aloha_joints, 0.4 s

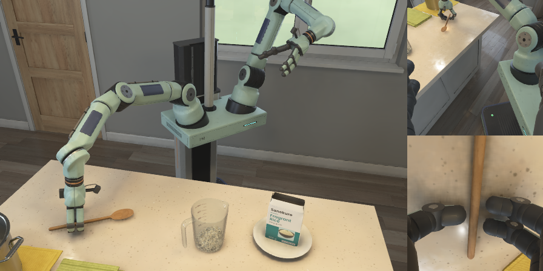R joints 68 51 33 46 -68 81 -49, 451 -878 6, 2 -14 -99, 97 -25 6, 21, tips 0 -22 158, 15 21 160, -15 21 160. L joints -9 -2 -2 108 10 100 -38, 387 61 430, -17 -85 -50, -98 17 5, 152, tips 0 92 177, 15 -91 178, -15 -91 178. Torso joints 540. Camera 1475 -984 906, -73 46 -50, 53 85 0
[-0.152, -0.028, -0.029, 1.885, 0.173, 1.738, -0.663, 1.00, 0.000, 0.092, 0.177, 0.015, -0.091, 0.178, -0.015, -0.091, 0.178, 1.187, 0.883, 0.583, 0.805, -1.194, 1.407, -0.850, 0.14, 0.000, -0.022, 0.158, 0.015, 0.021, 0.160, -0.015, 0.021, 0.160, 0.540]

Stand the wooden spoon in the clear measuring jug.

[-0.152, -0.028, -0.029, 1.885, 0.173, 1.738, -0.663, 1.00, 0.000, 0.092, 0.177, 0.015, -0.091, 0.178, -0.015, -0.091, 0.178, 1.187, 0.887, 0.582, 0.805, -1.193, 1.403, -0.849, 0.09, 0.000, -0.019, 0.159, 0.015, 0.019, 0.161, -0.015, 0.017, 0.160, 0.540]
